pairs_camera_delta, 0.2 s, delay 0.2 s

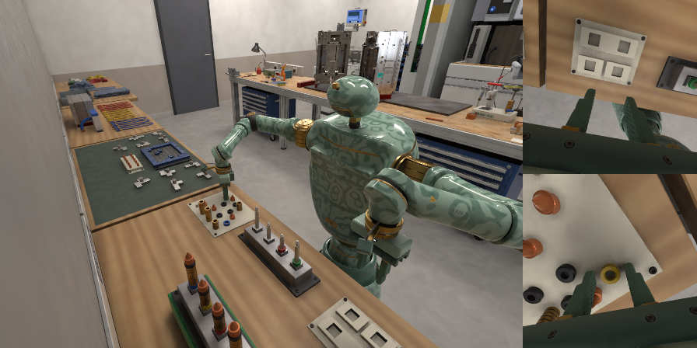R -163 95 1260, 2 88 47, -18 -46 87, 41. L 245 216 616, 2 87 49, -58 -39 72, 40. Base. Camera 700, -2 -88 -48

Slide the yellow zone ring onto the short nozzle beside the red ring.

R: position x=+0 y=+1 z=+1 grip=-40 | L: position x=+0 y=+0 z=+0
